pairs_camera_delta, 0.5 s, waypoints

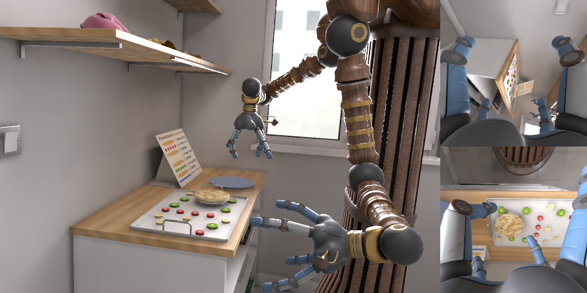R 115 31 1537, -6 99 16, -84 4 -55, 100, tips 0 -60 179, 146 0 158, 0 59 179, -143 0 160. L 138 240 890, -85 13 52, -48 -61 -63, 195, tips 0 110 179, 110 0 179, 0 -110 179, -110 0 179. Base. Camera 512, 5 -99 -16

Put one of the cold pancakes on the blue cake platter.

R: position x=-5 y=+1 z=+1 rotation rx=-0.1 ry=+0.1 rz=-0.2 grip=-1 thumb thumb_x=+0 thumb_y=+0 thumb_z=+0 index index_x=+0 index_y=+0 index_z=+0 middle middle_x=+0 middle_y=+0 middle_z=+0 ring ring_x=-4 ring_y=+0 ring_z=-4 | L: position x=-4 y=+1 z=+1 rotation rx=+0.0 ry=+0.0 rz=-0.1 middle middle_x=+0 middle_y=+0 middle_z=+0 | base forward=+1 left=+0 turn_left=+0.0
